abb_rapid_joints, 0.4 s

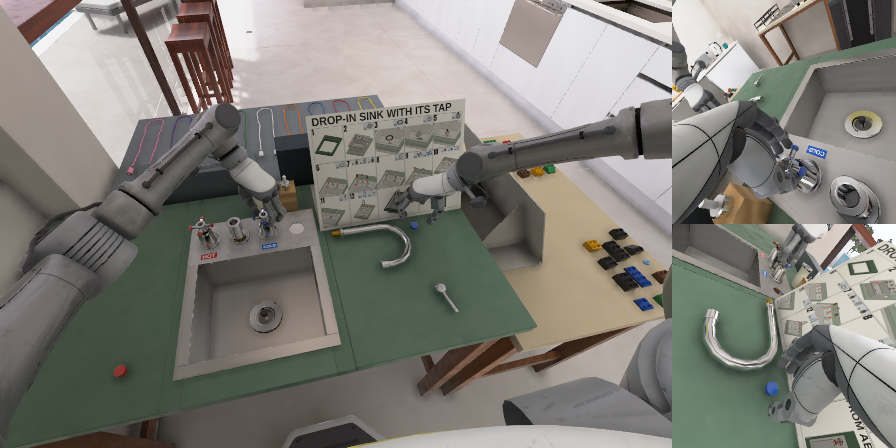R joints 74 74 -104 104 114 -19 -38, 596 -340 896, 0 -1 -100, 50 86 0, 51, tips 13 17 134, 25 84 135, 7 85 135, -11 43 71. L joints 60 21 -42 63 92 -97 -84, 658 56 929, -2 -1 -100, 64 77 -2, 35, tips 14 -24 134, 26 -74 136, 8 -75 135, -11 -47 60. Torso joints 802. Base. Head -12 50. Camera 132 -18 1496, 63 -13 -77, -21 -98 0
T_ROB_R: MoveAbsJ [74.2,74.4,-104.3,104.1,114.2,-19.0,-38.3], vmax, fine, tool0;
T_ROB_R: g_MoveTo 51.3;
T_ROB_R: Set_thumb [13.1,16.9,133.8];
T_ROB_R: Set_index [25.1,84.2,135.2];
T_ROB_R: Set_middle [6.7,84.6,135.2];
T_ROB_R: Set_ring [-10.8,43.4,71.0];
T_ROB_L: MoveAbsJ [60.3,21.1,-41.8,63.5,92.1,-97.0,-83.6], vmax, fine, tool0;
T_ROB_L: g_MoveTo 34.9;
T_ROB_L: Set_thumb [14.1,-23.6,134.2];
T_ROB_L: Set_index [25.7,-74.2,135.6];
T_ROB_L: Set_middle [7.5,-75.2,135.3];
T_ROB_L: Set_ring [-10.7,-46.7,60.4];
Set_torso [802.2];
Set_base [0.0,0.0,0.0];
Set_head [-12.0,50.0];

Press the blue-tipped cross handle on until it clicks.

T_ROB_R: g_MoveTo 52.1;
T_ROB_R: Set_thumb [13.5,17.0,133.9];
T_ROB_R: Set_index [25.0,84.3,135.6];
T_ROB_R: Set_middle [6.8,84.8,135.3];
T_ROB_R: Set_ring [-10.8,43.4,70.4];
T_ROB_L: MoveAbsJ [60.5,21.5,-41.5,64.4,92.4,-97.5,-82.8], vmax, fine, tool0;
T_ROB_L: g_MoveTo 37.3;
T_ROB_L: Set_thumb [13.9,-24.2,134.1];
T_ROB_L: Set_index [25.7,-76.3,135.6];
T_ROB_L: Set_middle [7.6,-77.4,135.3];
T_ROB_L: Set_ring [-10.6,-43.6,68.5];
Set_base [0.1,0.0,0.0];
Set_head [-12.2,49.8];
